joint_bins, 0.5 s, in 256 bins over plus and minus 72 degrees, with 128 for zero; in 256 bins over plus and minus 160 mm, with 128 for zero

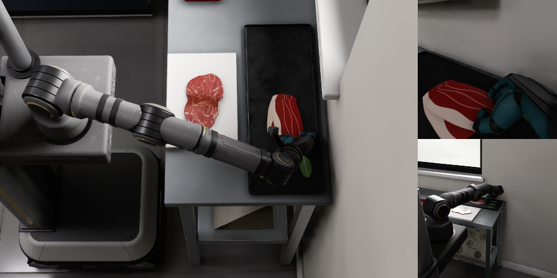R joints 21 84 13 27 37 64 -29, 656 -18 7, -25 63 -73, 97 19 -16, 16, tips 14 19 90, 14 58 91, 5 37 63. Torso joints 550. Base. Camera 465 -720 1707, -2 38 -93, 100 0 -2

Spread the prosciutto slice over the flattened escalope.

127 132 130 120 126 131 130 59 128 128 128 128 130 128 128 128 128 128 128 128 128
